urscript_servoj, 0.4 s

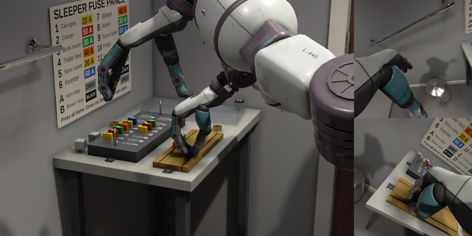R joints 11 25 -11 115 2 -85 42, 581 -296 860, 0 0 -100, 91 -41 0, 3, tips 22 49 151, 33 72 153, 8 72 153. L joints 68 28 -61 109 34 -95 63, 681 5 1100, 0 0 -100, -100 0 0, 119, tips 21 13 152, 30 -130 154, 6 -130 154. Torso joints 568. Base. Camera 625 1117 1408, 0 -95 -31, -100 1 -1
servoj([0.1891, 0.4368, -0.1982, 2.0132, 0.0301, -1.4789, 0.7286]) # right
rq_move(249) # right
set_thumb([0.022, 0.049, 0.151]) # right
set_index([0.033, 0.072, 0.153]) # right
set_middle([0.008, 0.072, 0.153]) # right
servoj([1.1801, 0.4900, -1.0682, 1.8992, 0.5980, -1.6579, 1.0909]) # left
rq_move(0) # left
set_thumb([0.021, 0.013, 0.152]) # left
set_index([0.030, -0.130, 0.154]) # left
set_middle([0.006, -0.130, 0.154]) # left
set_torso([0.568])
set_base([0.000, 0.000, 0.0000])

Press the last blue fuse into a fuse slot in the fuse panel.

servoj([0.1927, 0.4379, -0.1964, 2.0182, 0.0330, -1.4871, 0.7269]) # right
rq_move(255) # right
set_thumb([0.024, 0.067, 0.144]) # right
set_index([0.032, 0.064, 0.150]) # right
set_middle([0.008, 0.062, 0.149]) # right
